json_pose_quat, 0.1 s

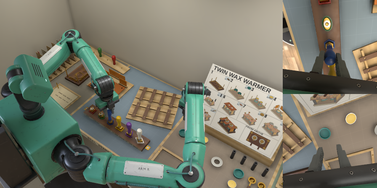R 603 -361 145, 0 0 -100, 0 -100 0, 32. L 381 -24 101, 0 0 -100, 99 -14 0, 25. Base. Camera -100 -763 1166, 47 49 -73, 71 -70 -1
{"right": {"position": [0.603, -0.361, 0.145], "rotation": [0.001, 1.000, 0.001, 0.000], "gripper": 0.032}, "left": {"position": [0.381, -0.024, 0.101], "rotation": [0.002, 0.754, 0.657, 0.002], "gripper": 0.025}, "base": [0.000, 0.000, 0.000]}

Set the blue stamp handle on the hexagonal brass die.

{"left": {"position": [0.381, -0.023, 0.099], "rotation": [0.002, 0.881, 0.474, 0.001], "gripper": 0.015}}
